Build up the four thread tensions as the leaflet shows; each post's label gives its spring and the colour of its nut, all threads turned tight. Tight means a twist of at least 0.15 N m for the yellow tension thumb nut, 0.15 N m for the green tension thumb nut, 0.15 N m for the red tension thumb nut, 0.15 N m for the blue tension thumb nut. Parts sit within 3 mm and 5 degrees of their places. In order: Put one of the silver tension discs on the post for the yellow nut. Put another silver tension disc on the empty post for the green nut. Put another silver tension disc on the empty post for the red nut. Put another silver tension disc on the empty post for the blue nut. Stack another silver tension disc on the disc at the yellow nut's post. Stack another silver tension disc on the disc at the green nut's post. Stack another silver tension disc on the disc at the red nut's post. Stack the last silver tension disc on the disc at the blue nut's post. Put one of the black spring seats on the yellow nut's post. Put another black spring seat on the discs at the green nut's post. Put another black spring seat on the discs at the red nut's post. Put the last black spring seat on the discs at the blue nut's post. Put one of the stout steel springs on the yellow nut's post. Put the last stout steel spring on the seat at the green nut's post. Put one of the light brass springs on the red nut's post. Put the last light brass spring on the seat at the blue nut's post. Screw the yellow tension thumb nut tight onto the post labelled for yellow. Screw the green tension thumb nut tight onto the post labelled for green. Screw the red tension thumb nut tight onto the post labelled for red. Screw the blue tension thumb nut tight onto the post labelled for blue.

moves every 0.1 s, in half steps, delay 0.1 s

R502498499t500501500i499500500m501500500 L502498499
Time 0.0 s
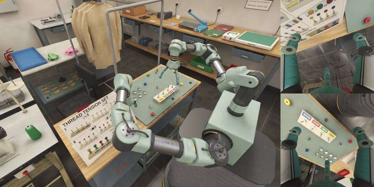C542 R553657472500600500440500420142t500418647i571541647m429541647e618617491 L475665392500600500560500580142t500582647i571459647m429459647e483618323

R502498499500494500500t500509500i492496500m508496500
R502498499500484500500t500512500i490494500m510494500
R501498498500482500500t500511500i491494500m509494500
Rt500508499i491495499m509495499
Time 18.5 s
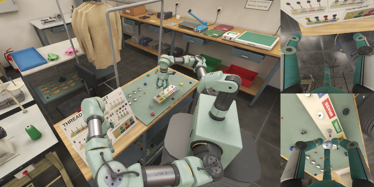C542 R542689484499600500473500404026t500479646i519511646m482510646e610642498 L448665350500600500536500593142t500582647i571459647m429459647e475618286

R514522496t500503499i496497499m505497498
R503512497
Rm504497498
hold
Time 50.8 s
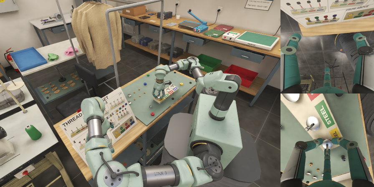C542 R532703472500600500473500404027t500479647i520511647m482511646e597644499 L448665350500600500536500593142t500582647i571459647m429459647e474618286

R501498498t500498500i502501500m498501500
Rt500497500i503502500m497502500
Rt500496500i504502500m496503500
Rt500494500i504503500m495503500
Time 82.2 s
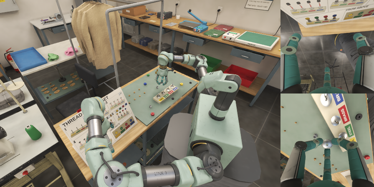C542 R546688500500600500473500404026t500478646i518511646m483510646e617643497 L448665350500600500536500593142t500582647i571459647m429459647e474618286

R614498529
R595510524
R563520514
R536526506
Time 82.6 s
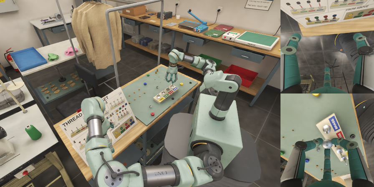C542 R564688505500600500473500404026t500478646i518511646m483510646e631650492 L448665350500600500536500593142t500582647i571459647m429459647e474618286

R515520500
R505512497
R501504498
hold
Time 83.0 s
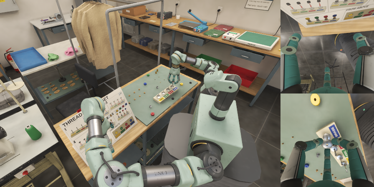C542 R566692506500600500473500404026t500478646i518511646m483510646e633651492 L448665350500600500536500593142t500582647i571459647m429459647e474618286

hold
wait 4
R499496498
hold
hold
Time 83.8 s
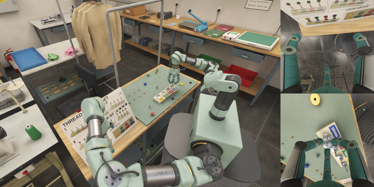C542 R566692506500600500473500404026t500478646i518511646m483510646e633651492 L448665350500600500536500593142t500582647i571459647m429459647e474618286

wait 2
R501498496
R499502496t500507497i493496497m505495498
R499506496
R501508496
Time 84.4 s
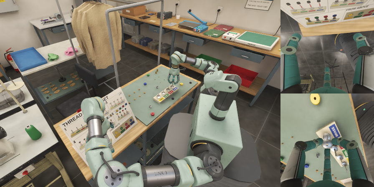C542 R566692505500600500473500404026t500478646i518511646m483510646e633651492 L448665350500600500536500593142t500582647i571459647m429459647e474618286

hold
R501502496
R501500498
hold
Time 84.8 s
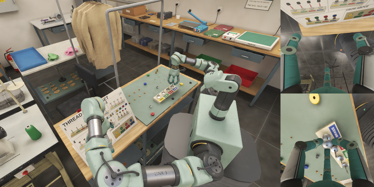C542 R566694505500600500473500404026t500479646i518512646m482510646e633651492 L448665350500600500536500593142t500582647i571459647m429459647e474618286

hold
hold
R501504496
R501514496
R501524496i495495497m506496497
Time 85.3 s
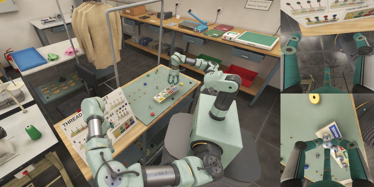C542 R566695505500600500473500404026t500479646i518512646m483510646e633651492 L448665350500600500536500593142t500582647i571459647m429459647e474618286

R501528498
R501530498
R501528498
R501524496
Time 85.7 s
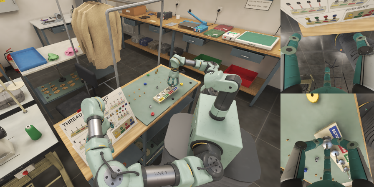C542 R566700505500600500473500404026t500478646i519511646m483510646e634652491 L448665350500600500536500593142t500582647i571459647m429459647e474618286

R501518496
R501510498
R501506498t500505498i495497498m504497498
R502502499500498500500t500502499i498499499m501499499
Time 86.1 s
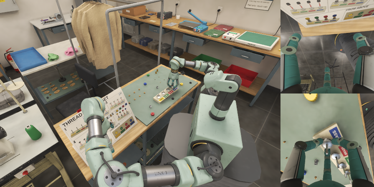C542 R566703505500600500473500404026t500478646i519511646m483510646e634652491 L448665350500600500536500593142t500582647i571459647m429459647e474618286

Rt500499500i501500500m499500500
Rt500498500i502501500m498501500
R501498498500498500500t500497500i503502500m497502500
Rt500496500i504502500m496502500
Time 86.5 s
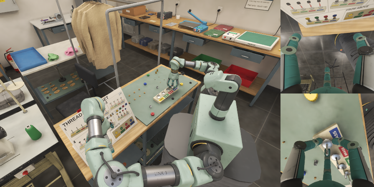C542 R566703505500600500474500404030t500476646i520512646m481511646e634652491 L448665350500600500536500593142t500582647i571459647m429459647e474618286

Rt500495500i505503500m494503500
Rt500496500m494503500
Rt500497500
R501488496i502500501m498501501
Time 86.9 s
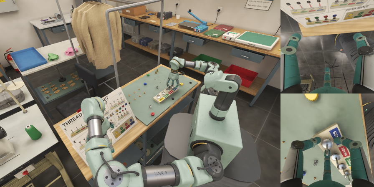C542 R566703505500600500474500403042t500471646i525515646m475514646e634652491 L448665350500600500536500593142t500582647i571459647m429459647e474618286

R501472496i501500501
R501448496
R501420498
R500412479
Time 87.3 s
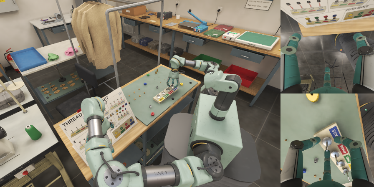C542 R566697505500600500474500403043t500470646i526515647m475515647e634651491 L448665350500600500536500593142t500582647i571459647m429459647e474618286

R497422447
R492452412e486498506 Le499500504
R491484389
R491518383
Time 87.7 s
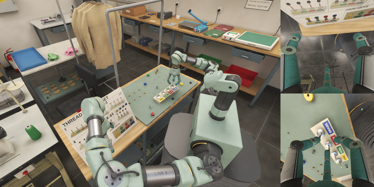C542 R565688495500600500474500403043t500470646i526515647m475515647e632650492 L448665350500600500536500593142t500582647i571459647m429459647e474618286

R491548387
R493544402
R497508426
R498472451
